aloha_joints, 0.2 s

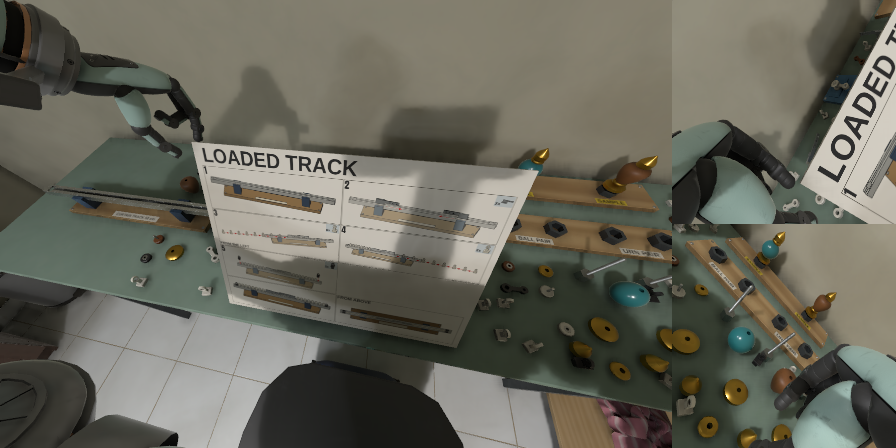R joints -61 57 78 130 118 -69 15, 268 -509 134, 0 0 -100, 100 0 0, 18, tips 13 18 104, 13 60 105, 5 37 63. L joints 64 114 -18 129 130 -77 51, 429 279 264, 0 0 -100, -94 34 0, 13, tips 13 -21 104, 13 -57 105, 5 -36 63. Torso joints 135. Base. Head 11 41. Camera 213 16 447, 53 15 -84, 19 -98 -5
[1.114, 1.997, -0.313, 2.253, 2.278, -1.351, 0.898, 0.16, 0.013, -0.021, 0.104, 0.013, -0.057, 0.105, 0.005, -0.036, 0.063, -1.065, 0.989, 1.363, 2.265, 2.064, -1.207, 0.254, 0.22, 0.013, 0.018, 0.104, 0.013, 0.060, 0.105, 0.005, 0.037, 0.063, 0.135, 0.000, 0.000, 0.000, 0.199, 0.720]

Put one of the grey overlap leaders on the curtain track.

[1.114, 1.995, -0.313, 2.254, 2.276, -1.352, 0.900, 0.17, 0.013, -0.021, 0.104, 0.013, -0.057, 0.105, 0.005, -0.036, 0.063, -1.041, 1.002, 1.347, 2.255, 2.073, -1.217, 0.253, 0.22, 0.013, 0.018, 0.104, 0.013, 0.060, 0.105, 0.005, 0.036, 0.063, 0.135, 0.000, 0.000, 0.000, 0.198, 0.720]
